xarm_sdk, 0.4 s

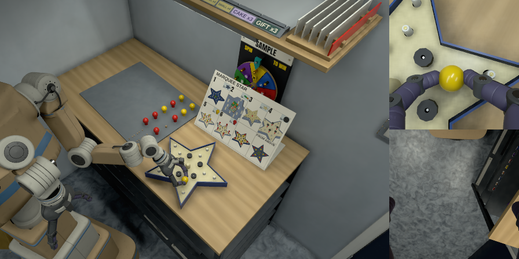R 345 -24 364, 0 0 -100, 0 100 0, 126, tips 0 -74 146, 0 74 147. L 492 374 62, 55 12 -83, 20 -98 -1, 20, tips 0 16 144, 0 -21 145. Base. Camera 777 -189 1158, -25 58 -77, 91 41 1
right.set_servo_cartesian([344.5, -23.7, 363.8, 180.0, 0.0, 180.0])
right.set_gripper_position(850)
right.move_thumb(0.0, -74.4, 146.1)
right.move_index(0.0, 73.6, 146.7)
left.set_servo_cartesian([492.4, 374.0, 61.7, -179.4, -34.0, 11.0])
left.set_gripper_position(136)
left.move_thumb(0.0, 15.9, 143.7)
left.move_index(0.0, -20.9, 145.1)
base.move(0.0, 0.0, 0.0)

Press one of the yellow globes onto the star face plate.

right.set_servo_cartesian([346.9, -22.8, 363.1, 180.1, 0.0, 180.0])
left.set_servo_cartesian([491.3, 374.1, 56.9, -179.9, -32.8, 11.3])
left.set_gripper_position(35)
left.move_thumb(0.0, -22.4, 117.6)
left.move_index(0.0, 34.8, 100.3)
base.move(-0.3, -0.2, 0.0)
